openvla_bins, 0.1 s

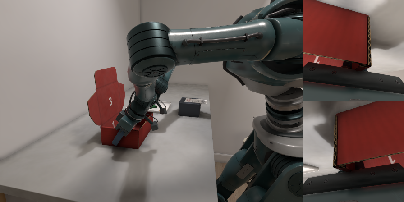R -81 91 937, -55 76 35, -25 25 -94, 9. L -129 147 741, -53 77 36, -25 26 -93, 9. Base. Camera 362, 0 -96 -27

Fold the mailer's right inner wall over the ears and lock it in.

128 126 127 129 128 128 15 128 126 128 128 128 128 16 128 128 128
